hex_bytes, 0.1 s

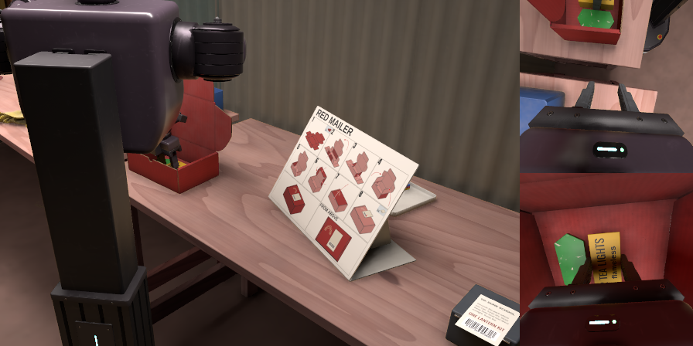R -282 704 1425, 12 98 13, 76 0 -65, 50. L -500 573 1558, 26 94 -23, -66 0 -75, 44. Base. Camera 724, 0 45 89, 100 -1 0

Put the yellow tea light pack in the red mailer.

8008008008008008006988008008008008008009AB800800800
